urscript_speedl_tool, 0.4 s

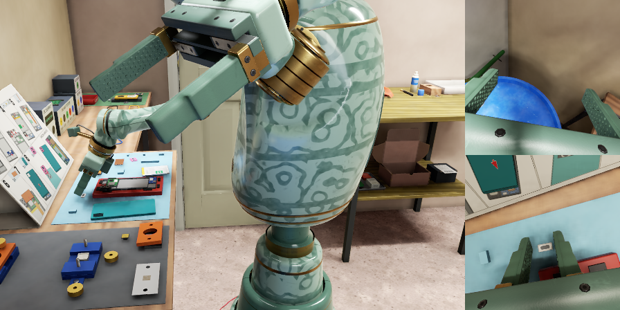R -410 504 1013, -50 87 -3, -6 0 100, 29. L -76 80 312, -72 50 -49, -57 -2 82, 110. Base. Camera 531, 0 37 93, 100 -1 0

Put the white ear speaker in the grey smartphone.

speedl(in_tool([-0.012, -0.001, 0.017, 0.00, 0.00, 0.00]), a=5) # right
rq_move(188) # right
speedl(in_tool([0.000, 0.000, 0.000, 0.00, 0.00, 0.00]), a=5) # left
rq_move(0) # left
set_base([0.000, 0.000, 0.000])
